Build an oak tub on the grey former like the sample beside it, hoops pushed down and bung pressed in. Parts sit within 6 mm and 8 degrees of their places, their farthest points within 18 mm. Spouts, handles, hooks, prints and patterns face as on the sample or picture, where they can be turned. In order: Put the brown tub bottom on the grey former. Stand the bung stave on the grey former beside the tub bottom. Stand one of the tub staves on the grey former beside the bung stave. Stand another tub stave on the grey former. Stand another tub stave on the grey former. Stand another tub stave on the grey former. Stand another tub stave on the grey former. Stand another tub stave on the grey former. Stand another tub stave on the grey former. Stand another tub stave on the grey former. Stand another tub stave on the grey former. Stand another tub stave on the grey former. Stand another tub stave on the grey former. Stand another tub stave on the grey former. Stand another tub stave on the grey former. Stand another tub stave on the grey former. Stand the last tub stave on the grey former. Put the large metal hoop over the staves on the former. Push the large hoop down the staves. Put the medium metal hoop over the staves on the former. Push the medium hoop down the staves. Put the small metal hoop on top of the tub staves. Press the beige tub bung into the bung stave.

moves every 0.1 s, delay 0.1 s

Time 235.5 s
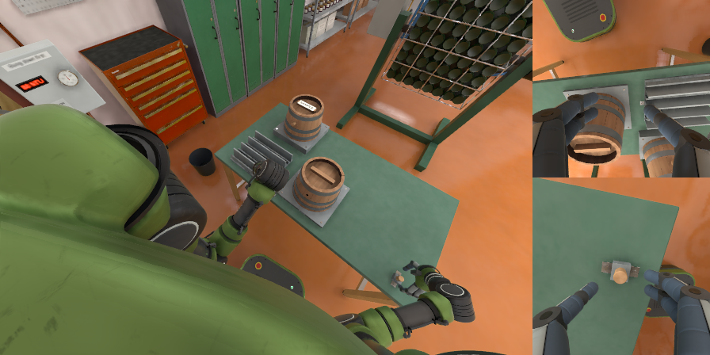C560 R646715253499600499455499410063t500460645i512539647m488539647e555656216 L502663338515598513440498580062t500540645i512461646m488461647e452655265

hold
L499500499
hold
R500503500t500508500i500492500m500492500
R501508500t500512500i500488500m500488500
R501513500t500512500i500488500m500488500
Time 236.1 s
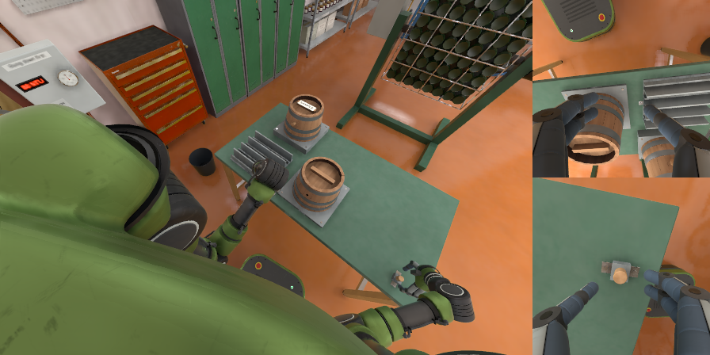C560 R646715253500600499455499410060t500461645i512538647m488538647e555656216 L502663338515598514440498580062t500540645i512461646m488461647e453655265

R501515500t500512500i500488500m500488500
R500513500t500511500i500488500m500488500
R500509500t500511500i500488500m500488500
R499505500t500511500i500488500m500488500
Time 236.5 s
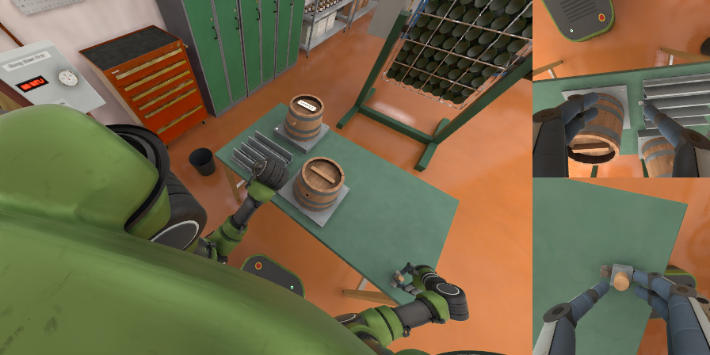C560 R647720253499600499455499411029t500477645i512523647m488523647e556656216 L502663338515598514440498580062t500540645i512461646m488461647e453655265

Rt500504499i500496499m500496499
Rt500513494i500489495m500489495
Rt500524487i500481491m500481491
R500495500t500529483i500476488m500476488
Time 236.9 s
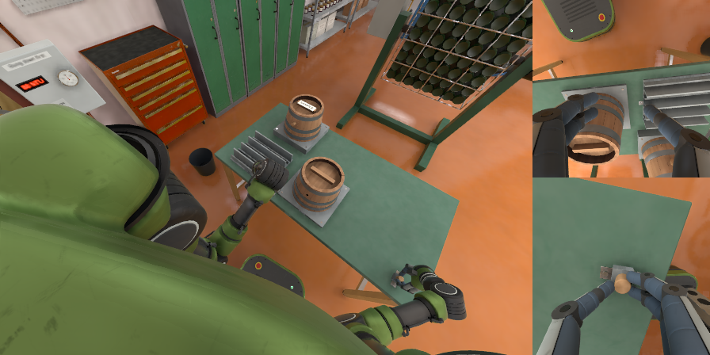C560 R647721253499600499455499410014t500484645i512515646m488515646e556656216 L502663338515598514440498580062t500540645i512461646m488461647e453655265

R500488499
R495479503499497499500t500527485i500476488m500475488
R486470510496492497500t500526486
R471467523492484493500
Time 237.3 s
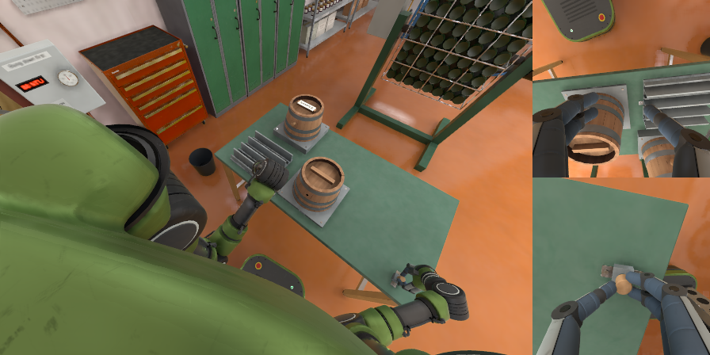C560 R646717254500600499457499410011t500486643i512515646m488515646e555656216 L502663338515598514440498580062t500540645i512461646m488461647e452655265

R455471536487474490500
R442478545484467486500
R436483548483463484500
R434487547484462482500
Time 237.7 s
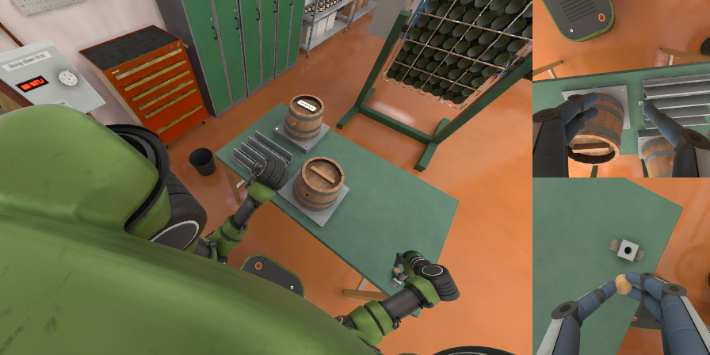C560 R632708265515598486484488402011t500486643i512515646m488515646e546655210 L502663338514598514440498580062t500540645i512461646m488461647e453655265

R435489545486461482500
R435491544488461481500
R436492543490460480500
R435492541491460480500
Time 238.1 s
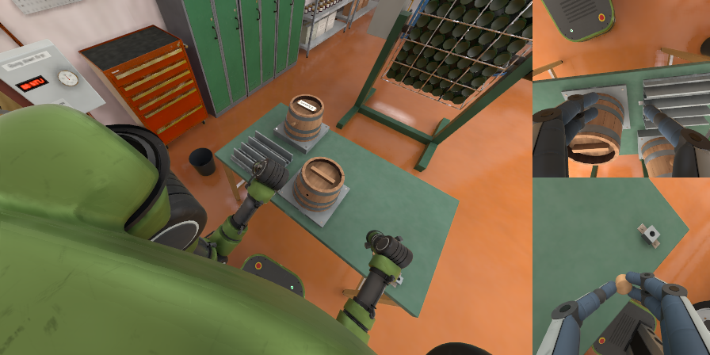C560 R615705279539590482518473405011t500486643i512515646m488515646e545654203 L502663338515598514440498580062t500540645i512461646m488461647e453655265

R435492540492460479500
R435492540494461478500
R435493539495461477500
R434493539497461476500
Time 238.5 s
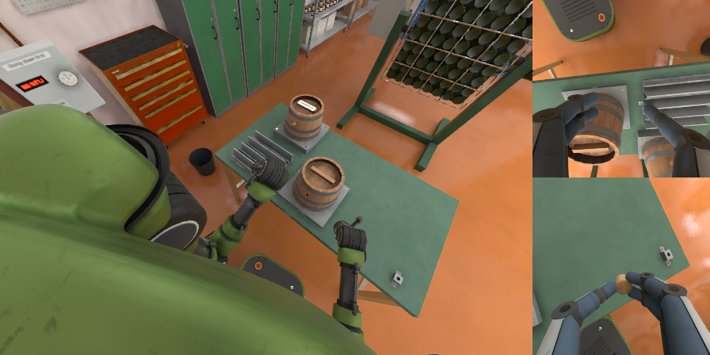C560 R594702293565576497548456424011t500486643i512514646m488515646e550654196 L502663338515598514440498580062t500540645i512461646m488461647e453655265

R434494539498461475500
R432494539500462475500
R431493540501462474500
R431493540503463473500
